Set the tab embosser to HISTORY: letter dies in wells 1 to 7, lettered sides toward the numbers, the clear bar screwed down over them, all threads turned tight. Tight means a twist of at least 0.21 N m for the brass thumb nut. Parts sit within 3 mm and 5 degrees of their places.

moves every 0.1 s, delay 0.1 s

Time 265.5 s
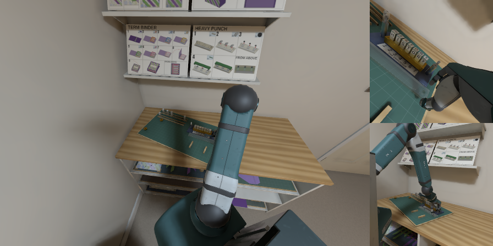C543 R558682395496600504539498592026t515519624i515575625m507544574e539552327 E470544

hold
hold
R501505500499500500500
R501511499
R501512500
R501510500
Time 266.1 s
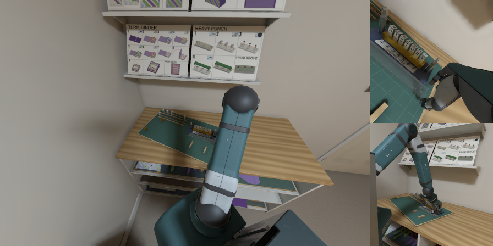C543 R559685394496600503539499592026t515519624i515575625m507544574e540554329 E470544

hold
R500502500
hold
Rt500506500i500495500
hold
Ri500495500
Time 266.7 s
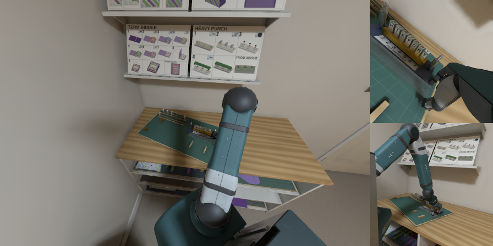C543 R559687394497600503539499592025t515519624i515574625m507544574e541555330 E470543

Rt500504500i500495500
Rt500504500i500495500
Rt500504500i500499500
Rt500503499i500496499
Rt500509498i501490498m500500498
Rt501514496i502484496m500500497
Rt501515496i502484496
Rt501516496i502484496m500500497
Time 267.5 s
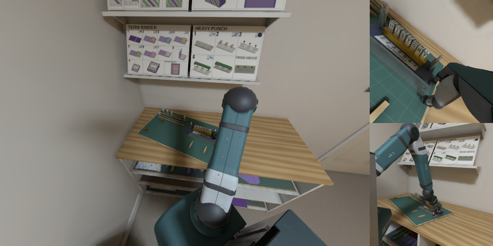C543 R559687394497600503539499592015t515526624i515568625m507544572e541555330 E470543

Rm500500497
Rm500500497
Rm500500497
hold
Rm500500497
hold
Rm500500497
hold
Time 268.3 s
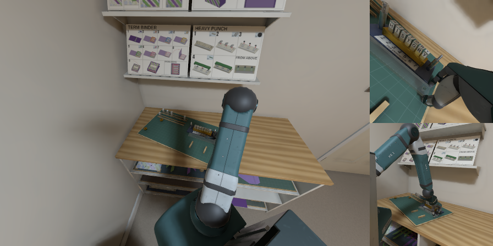C543 R559687394497600503539499592015t515526624i515568625m507544565e541555330 E470543

R499500498500499499500
R498500494500497498500m500501499
R496500491499496497500
R495500491499496497500
R495500491499496497500
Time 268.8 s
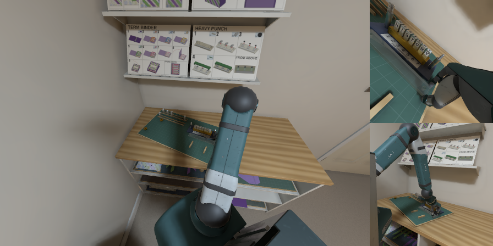C543 R558687391500600502534498594015t516527624i515568626m507545563e540554329 E470543

R495500491499497498500
R495500492499498499500
R496500493
R497500495
hold
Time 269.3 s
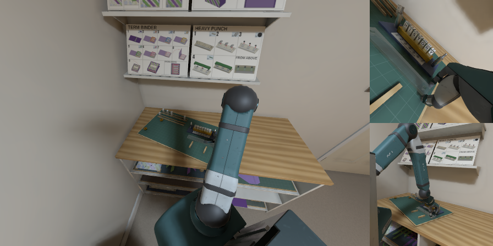C543 R556687387502600501531498595015t517527624i515568626m507545563e539553328 E470543

hold
Rt498515496i503483495
hold
Rt499508498i502491498
Rt501500500i500501500
Rt500498500i500502500
